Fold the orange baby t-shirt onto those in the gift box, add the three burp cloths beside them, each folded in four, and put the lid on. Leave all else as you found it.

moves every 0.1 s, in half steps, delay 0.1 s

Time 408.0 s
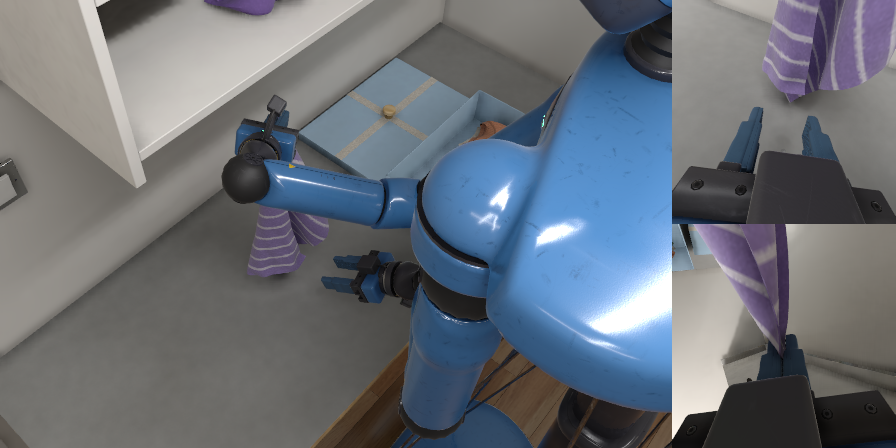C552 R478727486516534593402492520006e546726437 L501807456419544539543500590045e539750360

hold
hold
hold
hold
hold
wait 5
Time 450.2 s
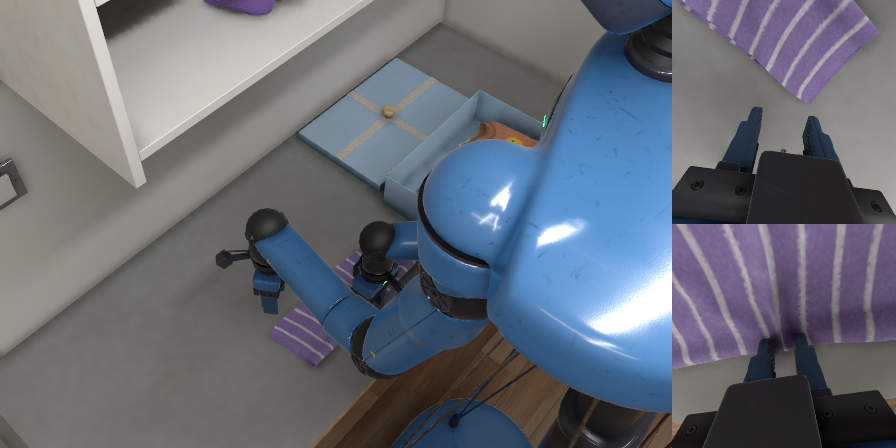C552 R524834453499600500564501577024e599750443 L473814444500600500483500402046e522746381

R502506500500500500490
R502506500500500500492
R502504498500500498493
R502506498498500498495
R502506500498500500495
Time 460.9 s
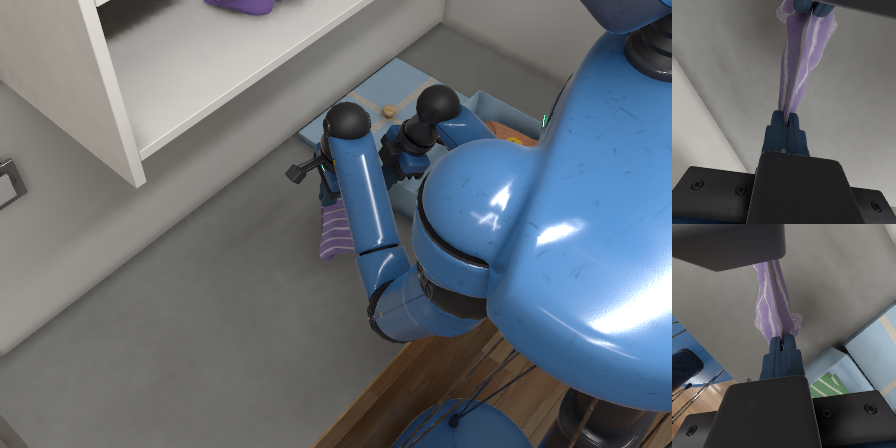C552 R525769483463593503464483592002e607750442 L499769473486598512536517408004e528742395

R503480526508480501500 L508480509509480502500
R503480526510480500500 L510480508509480502500
R503482526510482500500 L510480508509480502500
R501480528510482500500 L510480510509480502500
R501480528510480500500 L510482512509480502500
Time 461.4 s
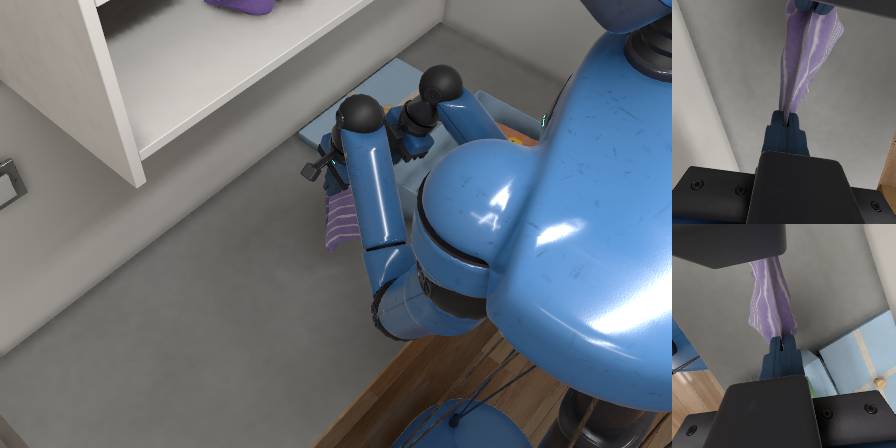C552 R525763491462592503446475581002e602750447 L502763476480597517554525420004e530742396

R499482529512480500500 L512480512509480502500
R499482529512482500500 L513480514511480502500
R501480528513482502500 L513480514511480502500
R501480526513484502500 L513482514511482502500
R500484522512486500500 L512484512509484502500
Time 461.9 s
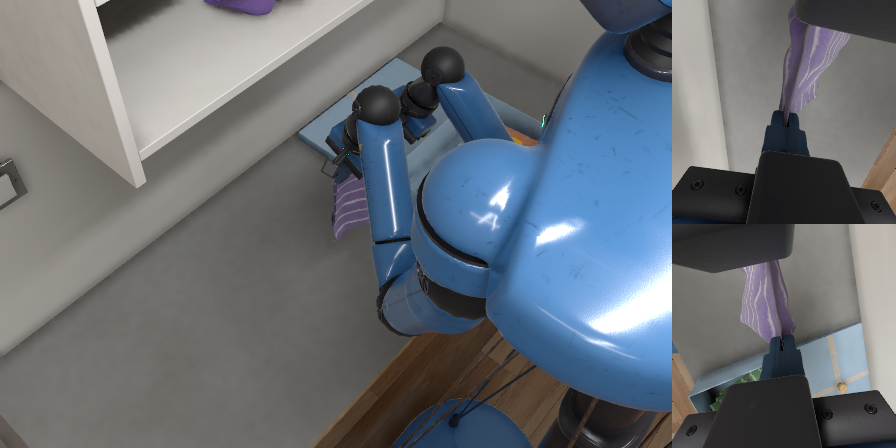C552 R525758499460591507434466567002e598749451 L506758479475594522567534434004e532742398

R499488518510488500500 L510488508509486502500
R499490514506490501500 L507490507507490503500
R499494508
R500498502502498500500
L500500500
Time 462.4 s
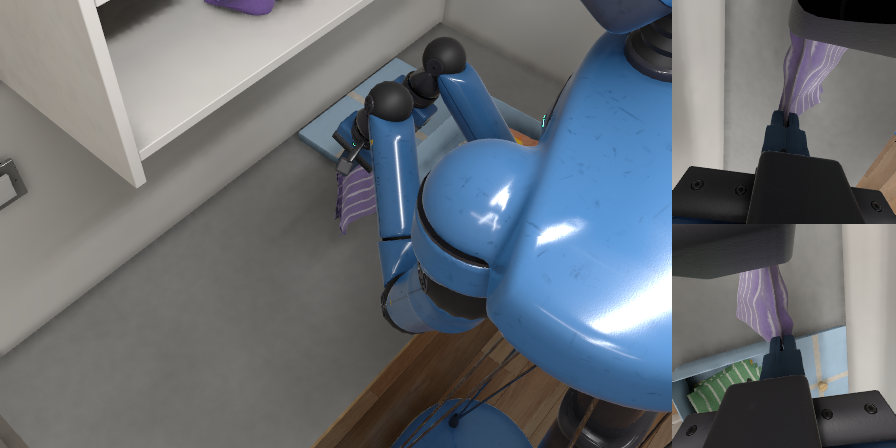C552 R525756502459591509429463560002e597749452 L507756481471593524571538440004e533741398

hold
hold
hold
hold
hold
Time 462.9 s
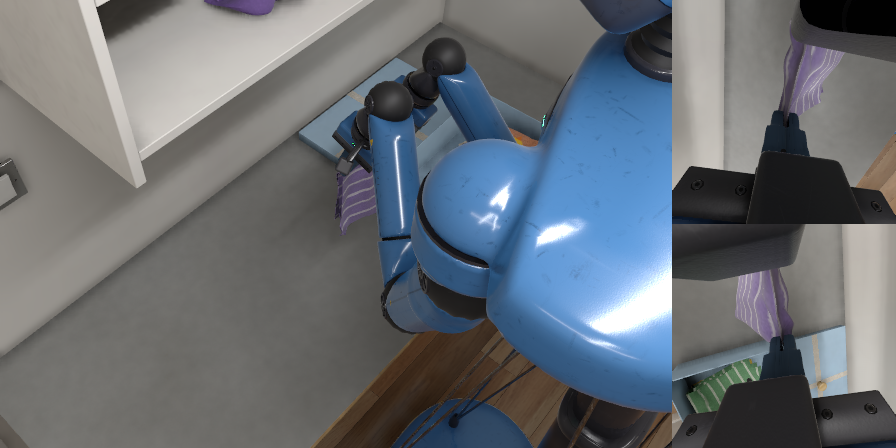C552 R525756502459591509429462559002e597749452 L507756481471593524571537440004e533741398

hold
B500499500
B500494500
B500485500
B500476500
B500468500
B500461500
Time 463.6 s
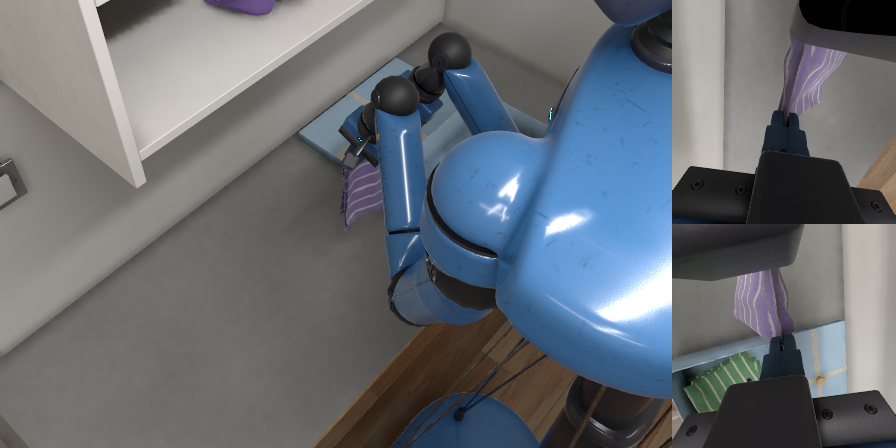C552 R529756507460591509429463559002e601749457 L511756486472593524571537440004e537741403

B500455500
B500451500
B500448500
B500448500
B500448500
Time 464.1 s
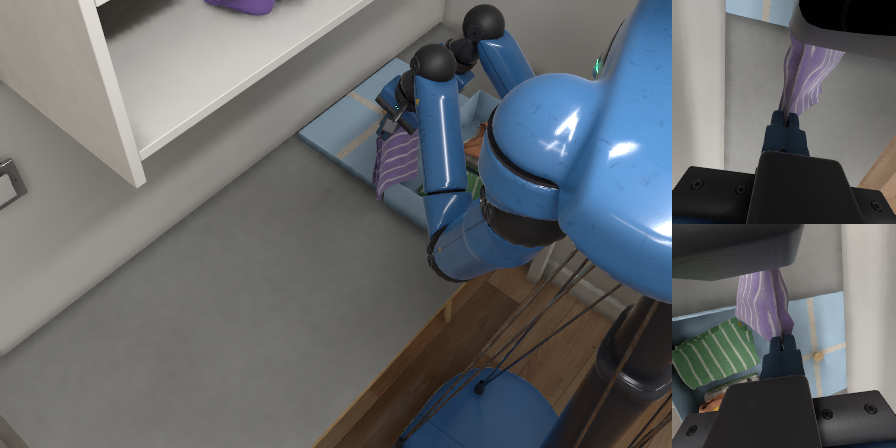C552 R549756531459591509429462560002e620749481 L531756509471593524571537440004e557741427

B500449500
B500453500
B500458500
B500464500
L497498494 B500472500
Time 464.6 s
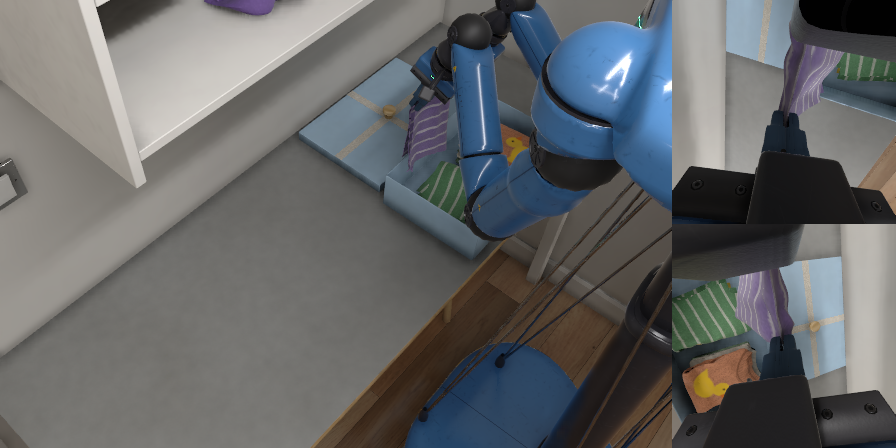C552 R564757549459591509429462560002e634749497 L546756528471593524571537440004e570741443

B500480500
B500488500
hold
hold
hold
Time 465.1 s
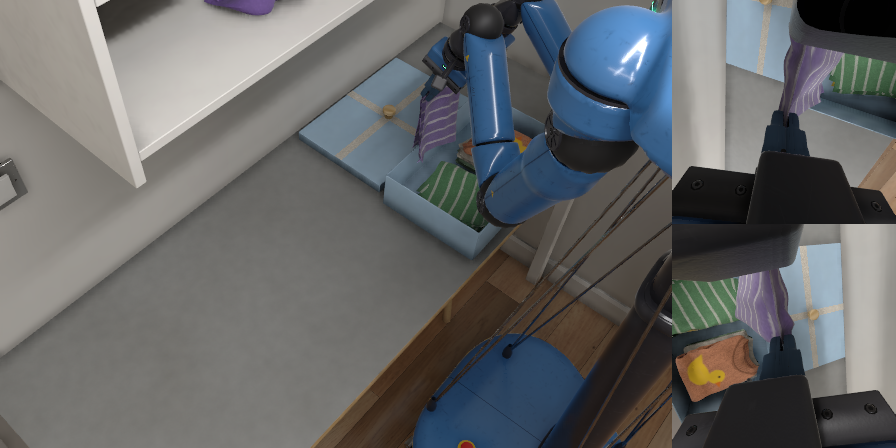C552 R568756554459591509429462560002e640749504 L550756533471593524571537440004e576741450

hold
hold
hold
hold
hold
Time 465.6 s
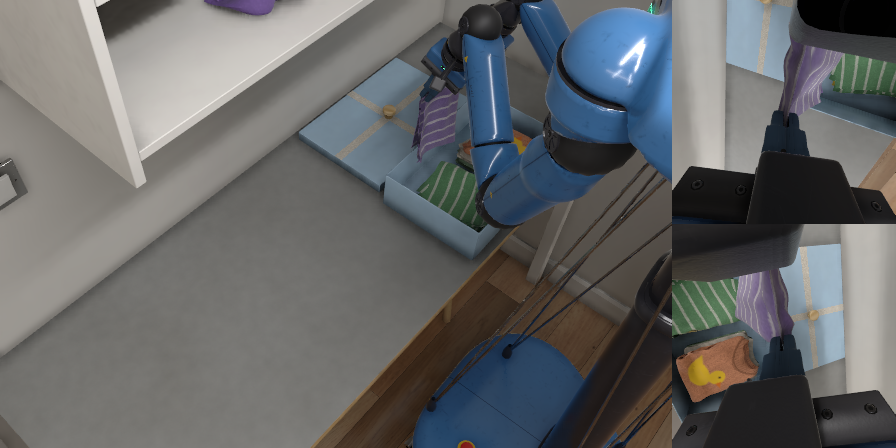C552 R568756554459591509429462560002e640749504 L550756533471593524571537440004e576741450

hold
hold
R505500493 L505500495
R512502490 L512504490
R517506485 L519506484
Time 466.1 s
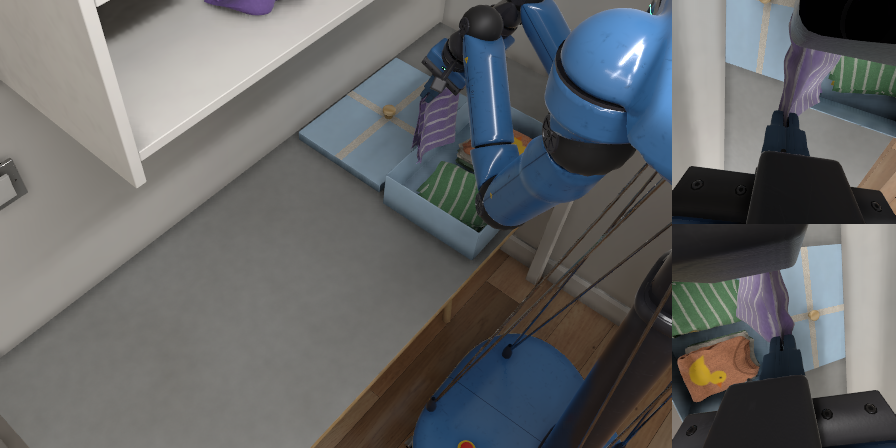C552 R569757553460591509429463559002e640749504 L551756532471593524571537440004e577741450

R521508482 L521508482
R521512480 L519512480
R517516481 L517516481
R512518488 L514520487
R507520493 L507522493
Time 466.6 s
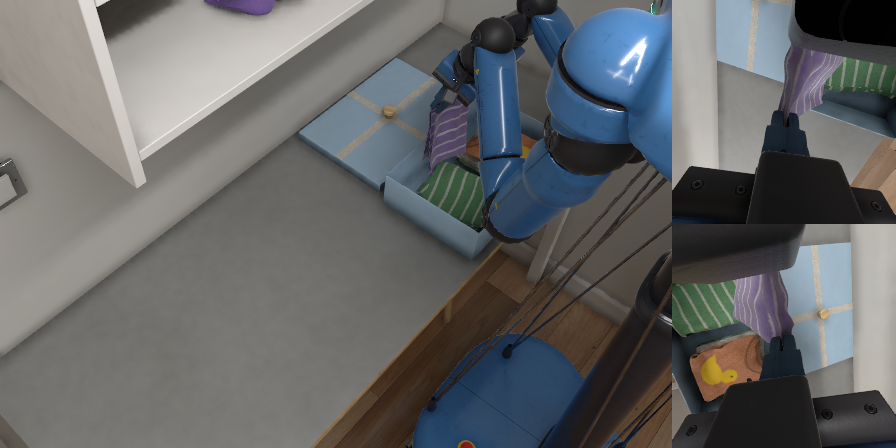C552 R574760548459591509429462559002e647750497 L556760527471593524571538440004e579744443

R504524497 L502526498500500498500
R500528500500500498500 L500530500
R500532500 L500530500
R500532500500500498500 L500530500500500498500
R498526502 L498526500
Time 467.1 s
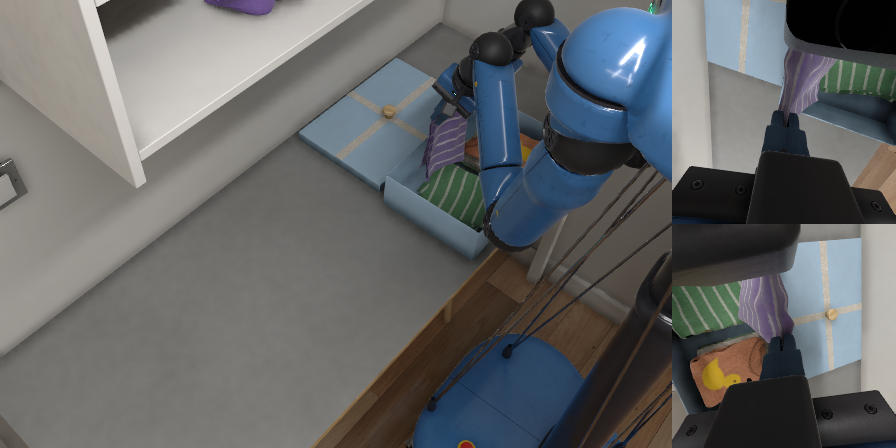C552 R574768548461592509429464560002e650750494 L557768527473593524571536440004e579745440

R493522505498500498500 L493522505498500498500
R486518511 L486518511
R481516518 L481516518
R477516520500500498500 L479516520500500498500
R477516520 L477516520
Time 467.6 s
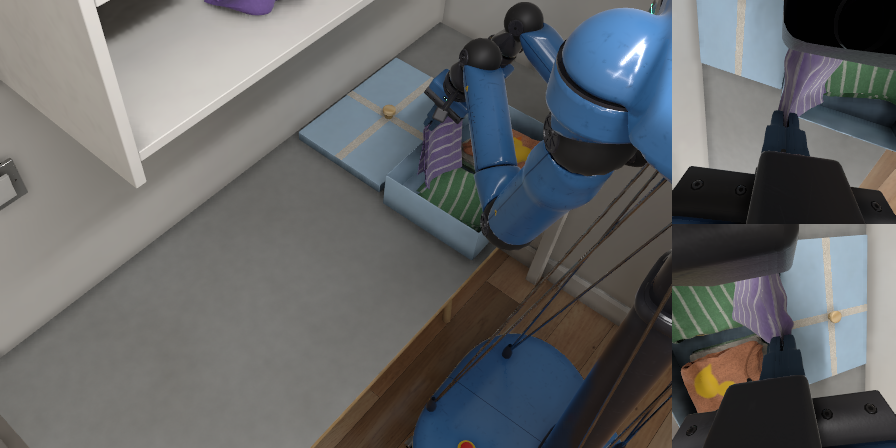C552 R570774551462592507428466560002e647750497 L553774530474594522572534439004e578745442

R479516518 L479516516
R482516513 L482516513
R486516511 L484516513
R488514510 L486514511
R490512510 L489512508
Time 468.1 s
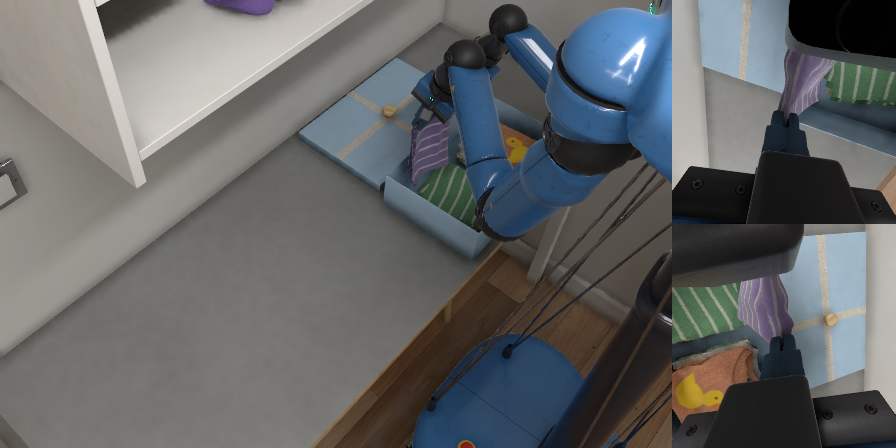C552 R565779555462592507428466560002e644750500 L548779534474594522572534439004e576743445

R491510508 L493510507
hold
hold
L500498498
hold
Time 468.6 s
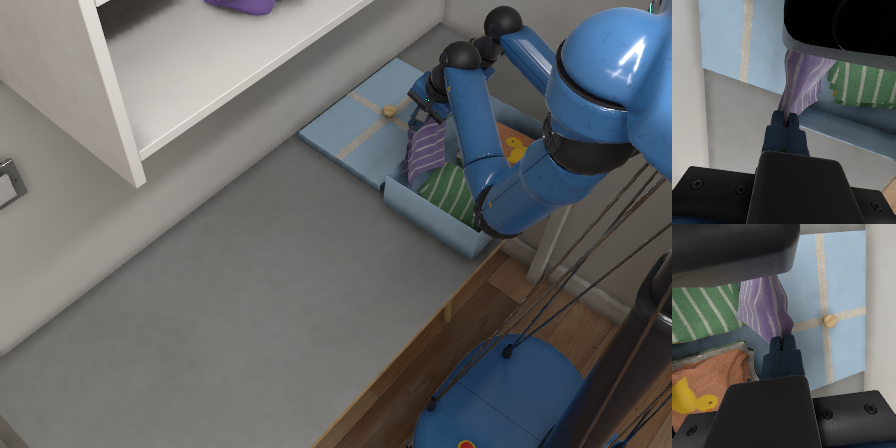C552 R564780557462592507428466560002e643750501 L547780536474594522572534439004e575743446

hold
L500500500
L500500502
L502500502
hold
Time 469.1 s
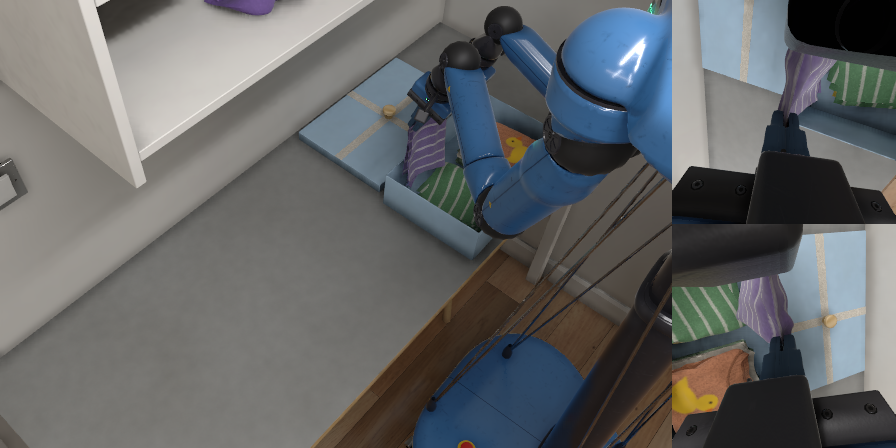C552 R564780556462592507428466560002e643750501 L547780536474594522572534439004e576743446

hold
hold
hold
R500500500
hold
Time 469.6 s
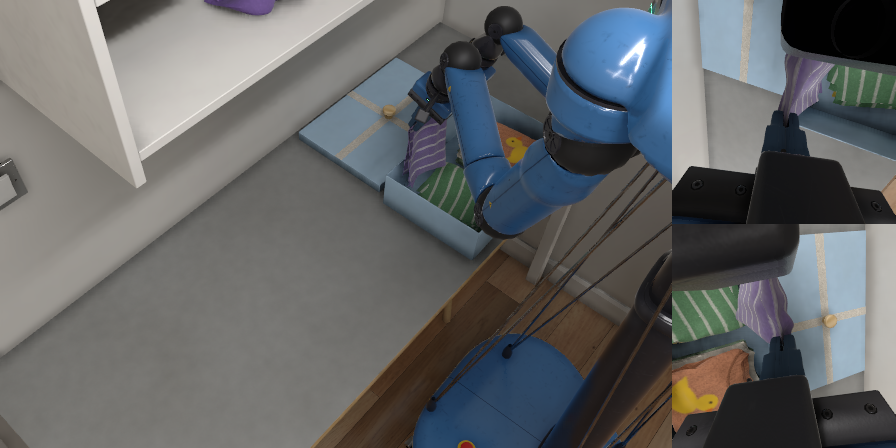C552 R564780556462592507428466560002e643750501 L547780536474594522572534439004e576743446

hold
hold
hold
R497504505 L497504505500498500500
R496510509 L494510509
R499514506498500500500 L497512505
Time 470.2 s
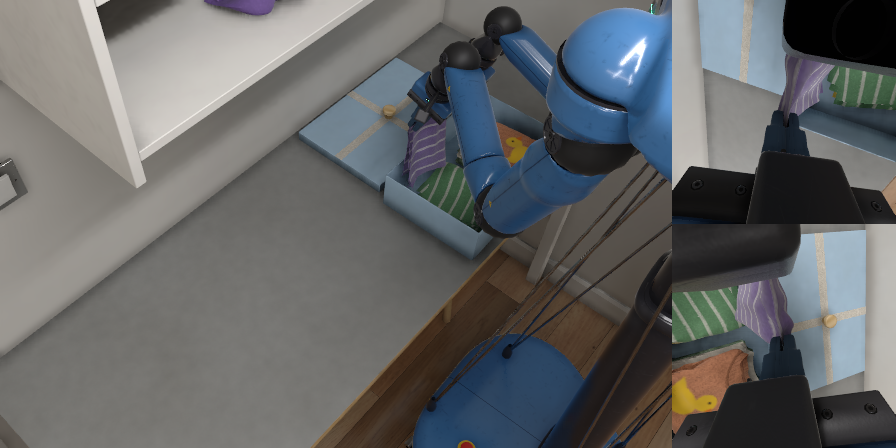C552 R564781557462592507428466560002e643750501 L546781537474594522572534440004e575743447

R506514499498500498500 L506514497498500500500
R518514487 L518514487498500498500
R526512477497500496500 L526510477497500496500
R530506474497500496500 L530506474497500496500
R530504476497500496500 L530506474
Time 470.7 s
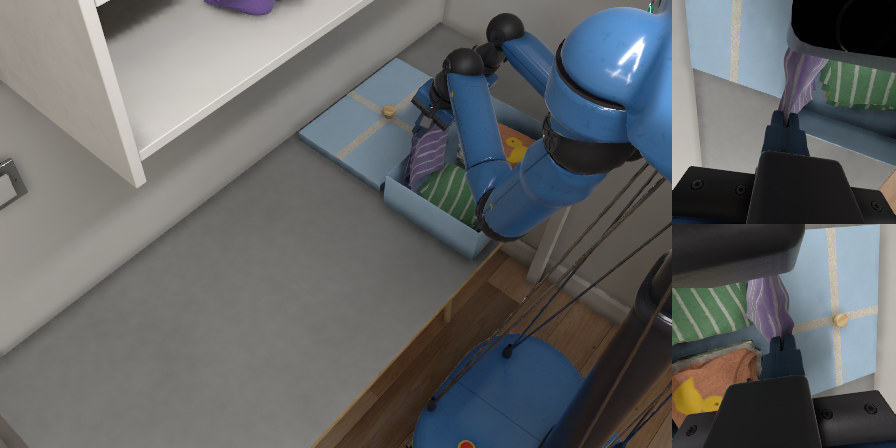C552 R568784554464593505427468561002e646750498 L551785533476595520573532439004e577744444

R528506477 L526504477497500496500
R526506477498500498500 L526506477
R526506477497500496500 L527506479497500496500
R527506479497500496500 L526508477497498496500
R526508477497498496500 L526510477497498496500
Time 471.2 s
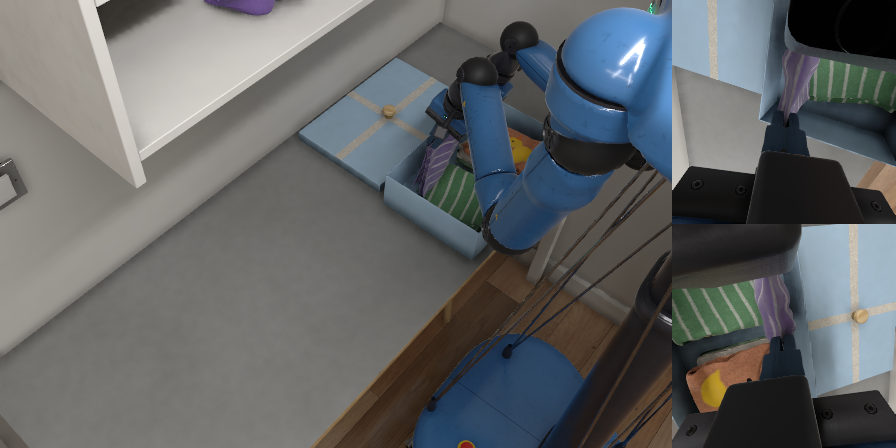C552 R575786548466594503427471562002e651750493 L558786527478596518574529439004e579746439

R528512477497498496500 L528510477497500496500
R526512477497500496500 L526512477497500496500
R527512479497500496500 L525512479497500496500
R525514479497500496500 L525514479497500496500
R525516479497500496500 L525516479497500496500
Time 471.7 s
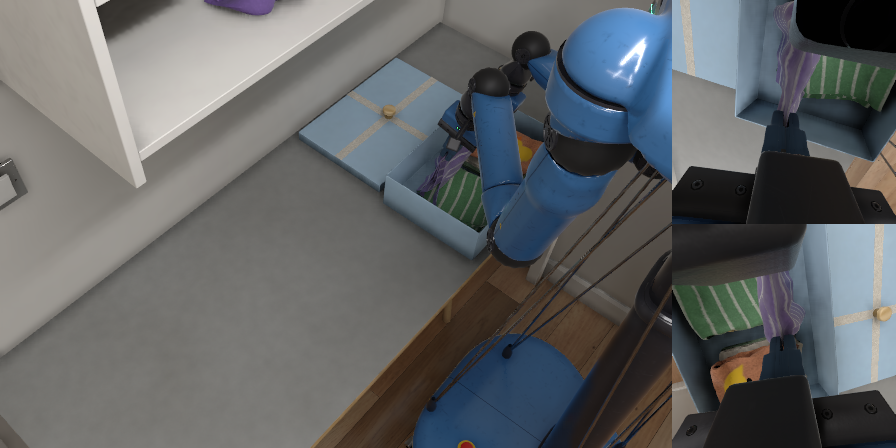C552 R583789542469595501426475562002e657750488 L565789521481597516575525438004e580747434

R523516480497500496500 L525516479497500496500
R525518479497500496500 L525518479497500496500
R523520482 L523520482497500496500
R523520482498500498500 L521520482
R521522482497500496500 L521522482497500496500
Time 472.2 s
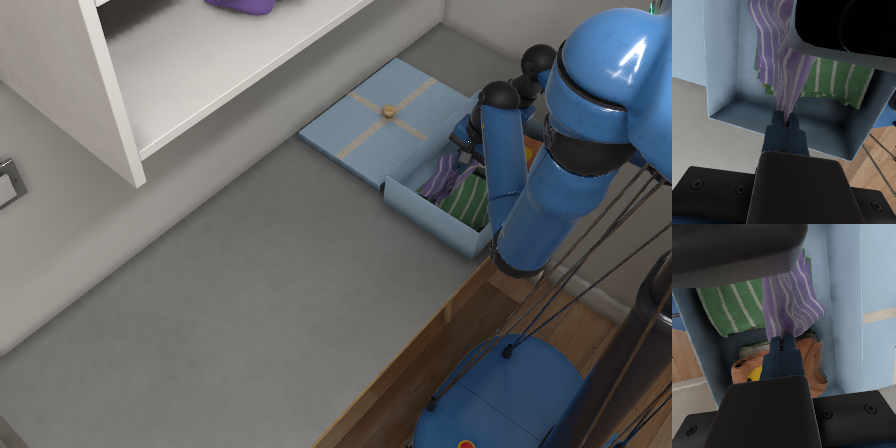C552 R590795536472596498425479563002e663749482 L572795515484598514575521438004e582749428

R521522482497500496500 L521524482497500496500
R519524482497500496500 L519524482497500496500
R519526484497500496500 L519524482497500496500
R519526484497500496500 L519526484497500496500
R519526484497500496500 L517526485495500497500
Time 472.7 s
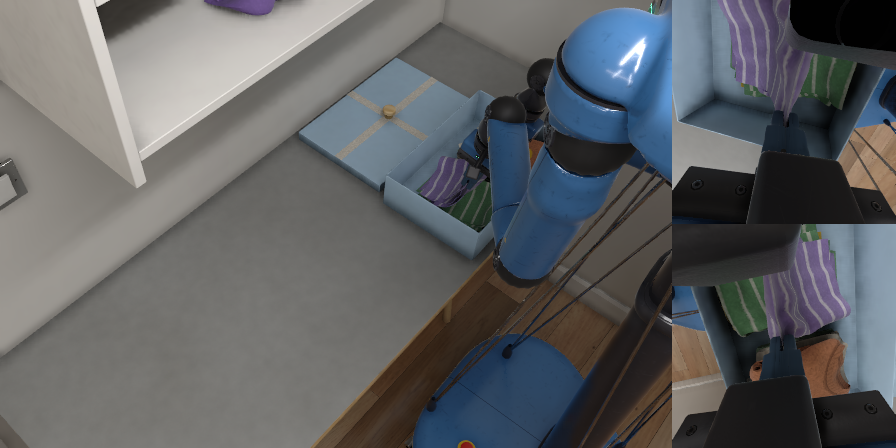C552 R595801532474597496425482563002e666748479 L577801511487598512576518437004e582749425

R517526485497500496500 L518526487
R516528487497500496500 L516528487497500496500
R516530487497500496500 L516530485497500494500
R516530487497500496500 L516530487497500494500
R514528487497500496500 L514530487497500496500
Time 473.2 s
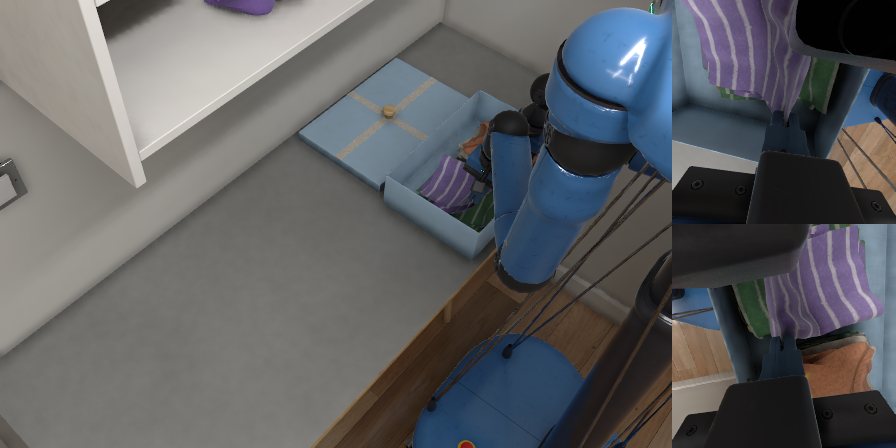C552 R600810528478597494424487564002e669746475 L582810507490599508576513437004e582750423

R514528489495500497500 L512528490497500496500
R511528492 L511528492
R507526495500500498500 L507526495
R503522495 L503522495
R502516498 L502516498
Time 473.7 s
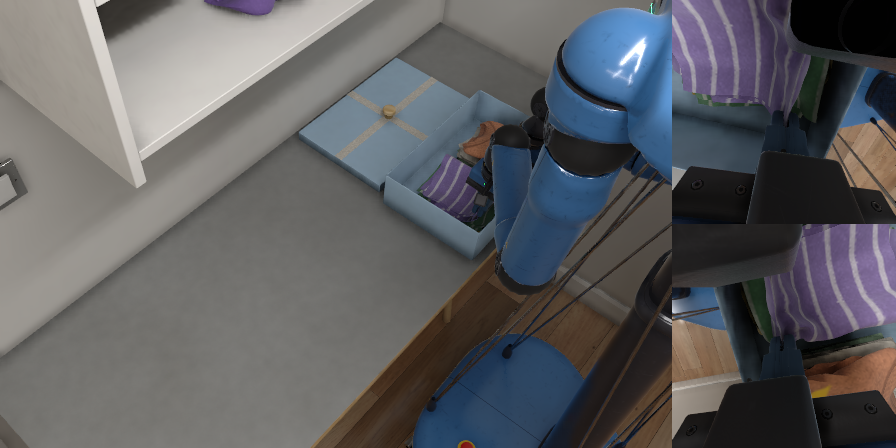C552 R602817526480598492424490564002e670746475 L584817505492599507576511436004e583750422

R502508500 L502508500
hold
hold
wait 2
R498492500 L498492500
R496482501 L496482501
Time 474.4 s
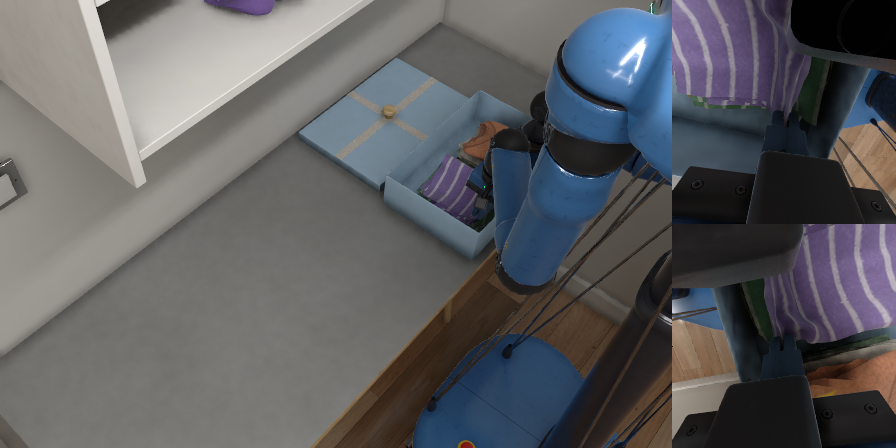C552 R602818526480598492424490564002e670746475 L585818505492599507576511436004e583750422

R492474503500500502500 L492474501
R491468506502500502500 L491468504500500502500
R489464508502500502500 L489462506501500504500
R489460508503500504500 L487460508501500504500
R488460510503500504500 L486460511503500504500
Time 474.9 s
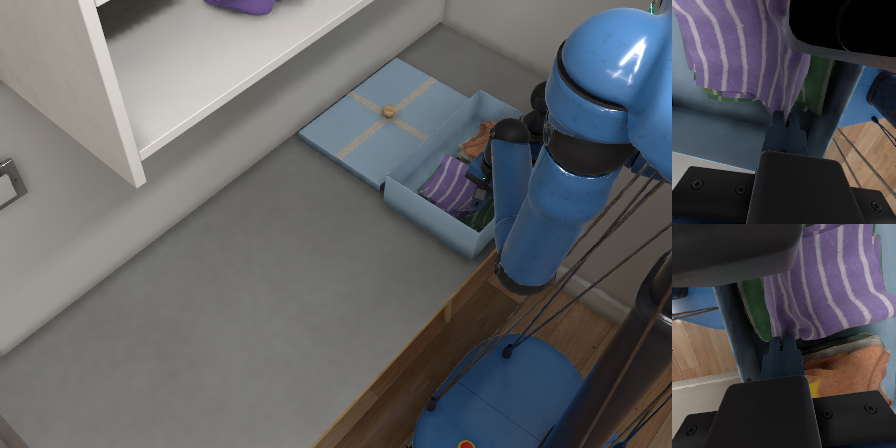C552 R600810527478597493424487564002e670746475 L582810506490599508576512436004e582750422

R486460511503500504500 L486460511503500504500
R484460513503500504500 L486460511503500504500
R482460513503500504500 L484460513503500504500
R481462516503500504500 L483462515503500504500
R481464516505498505500 L481464516503500506500
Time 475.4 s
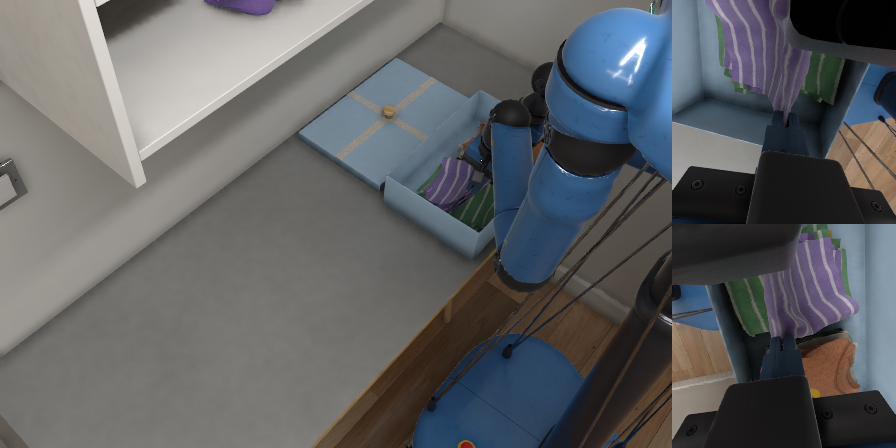C552 R596800530475597496425483564002e668747477 L579800509487599510576516437004e582749423

R481464516505498505500 L479464518505500505500
R479464518503500506500 L479464518505500505500
R479466518503500504500 L479466518503500506500
R477466518505500503500 L477466518503500506500
R475468521505500503500 L475466521505500505500
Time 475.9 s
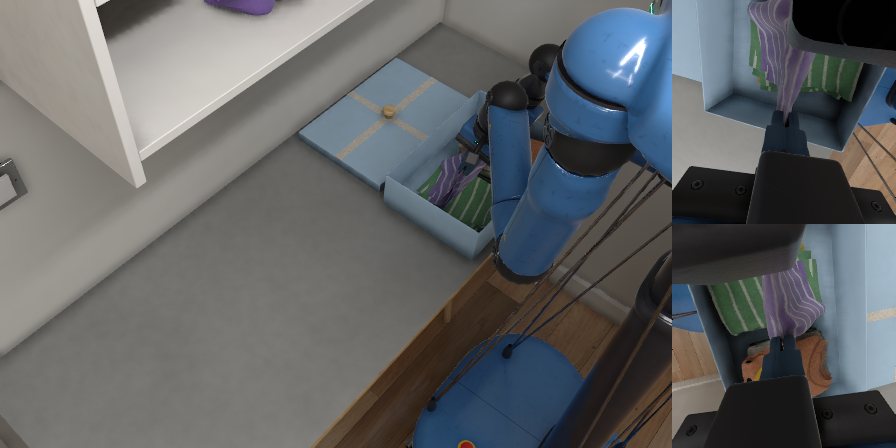C552 R590789535470596500425477562002e664749482 L572789514482597514574523437004e582749428

R476468523503500506500 L475468521505500505500
R474470523503500506500 L473468521503500506500
R472470523505500505500 L472470523503500506500
R472474523 L472474523503498504500
R472476523503500504500 L472478523505500503500
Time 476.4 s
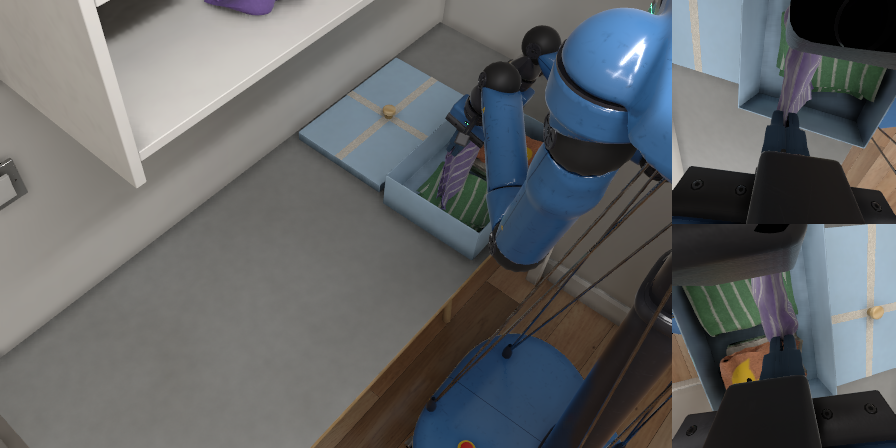C552 R583781541466594503426471561002e657750488 L565781520478596518573528438004e581747434

R470480524503500504500 L470482526505500505500
R470482526503500504500 L470486526
R468484526503500504500 L468488526503500504500
R469484528503500504500 L466490527503500504500
R467488529503500504500 L467492529503500504500
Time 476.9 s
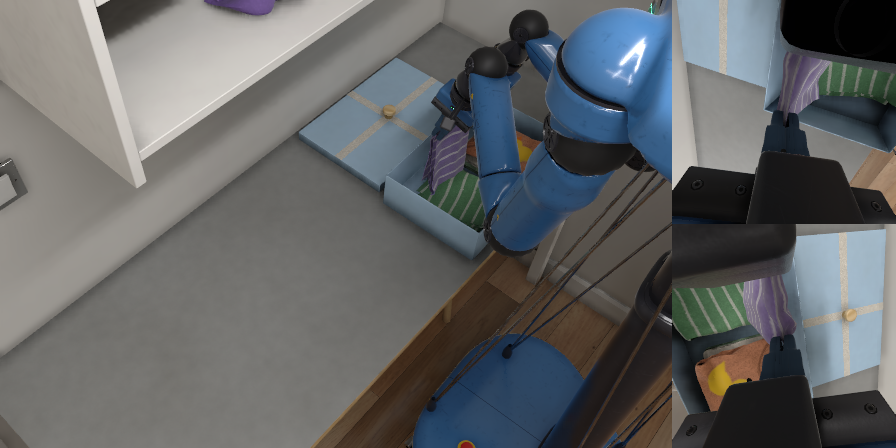C552 R575776548464593505427468561002e651750494 L557777527475595520573532439004e579746439

R467492529 L467496529
R468496526502500502500 L468500526
R470500526 L470506526
R474504523 L474512523
R477508518 L477516518
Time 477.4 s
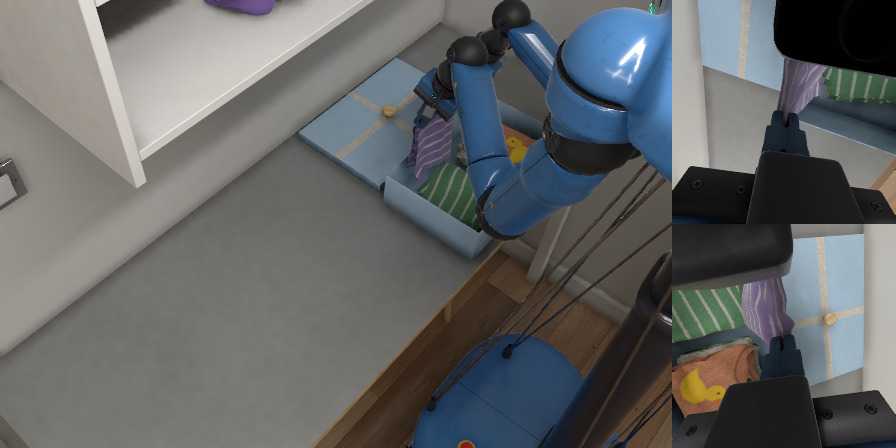C552 R566775555462592507428466560002e643750501 L548777534474594521572533439004e576743446

R483508515 L482514513
R488508510 L488512510
R493504505 L493506505
hold
hold
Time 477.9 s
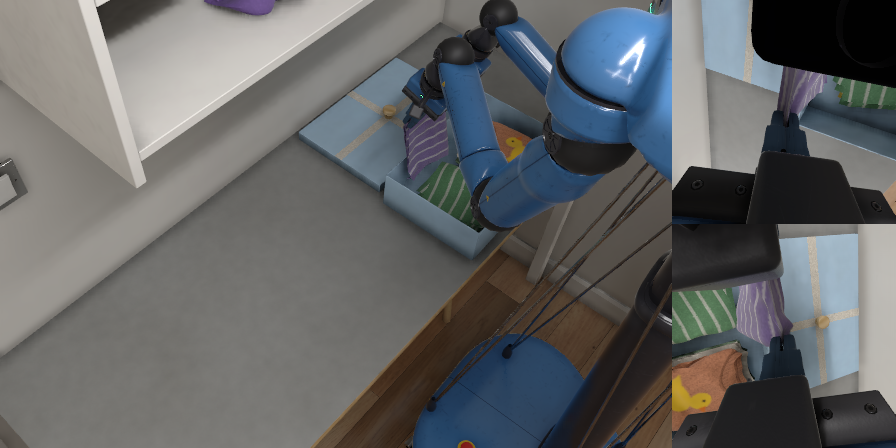C552 R561777559462592507428466560002e640749504 L544780538474594521572534439004e574742449

hold
hold
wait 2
R497500496 L497504494
R494504491 L494510491
R491508485 L492514487502500502500
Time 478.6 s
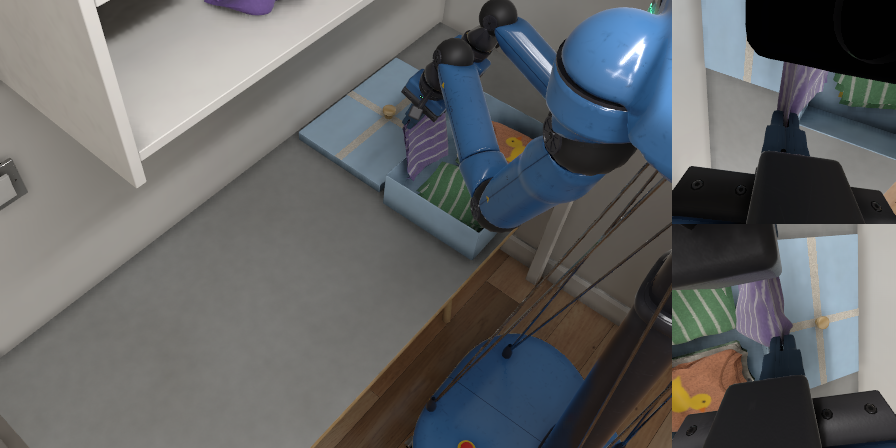C552 R561777558462592507428466560002e640749504 L544781537474594521572534439004e574742449

R489510484 L489518484
R491516485 L491524485
R494522487 L494528487
R500522488 L500528488
R508520488 L508524488
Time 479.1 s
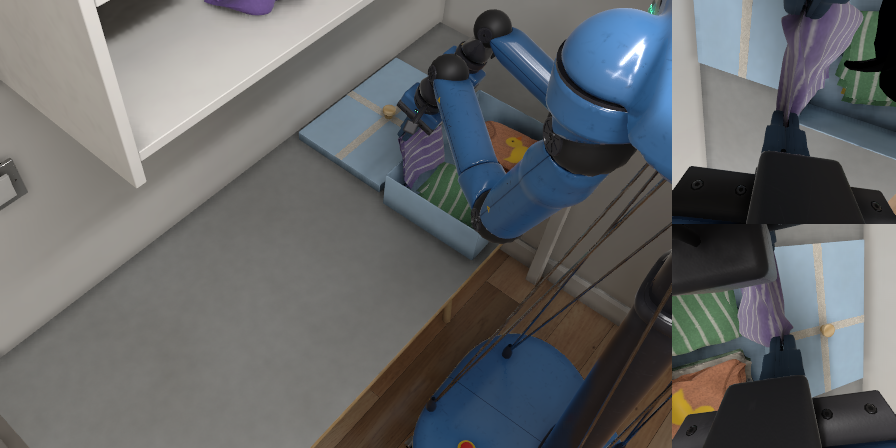C552 R559782554462592507428466560002e641749502 L541787534473594522572535440004e574744444

R517516485498502498500 L517518485500500498500
R525512479497502496500 L524512477497500496500
R528508477497500496500 L528508475
R528504477 L526504477498500498500
R527502479498500498500 L527506479497500496500
